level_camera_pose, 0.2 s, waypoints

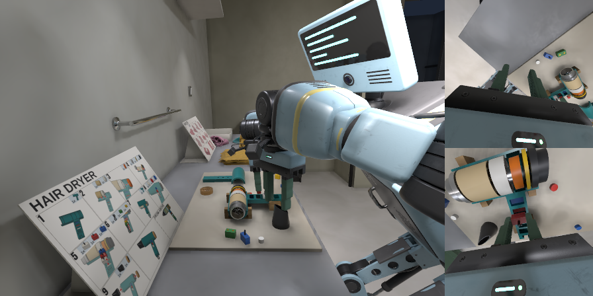R 113 329 755, 7 100 -4, 8 4 100, 29. L 112 239 465, 1 100 1, -53 0 85, 41. Base. Camera 424, -1 23 97, 100 5 0
R528582439507600496508504600029 L528560366501600501447500585041 B500500500

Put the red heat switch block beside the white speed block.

R528583439507600496509504600025
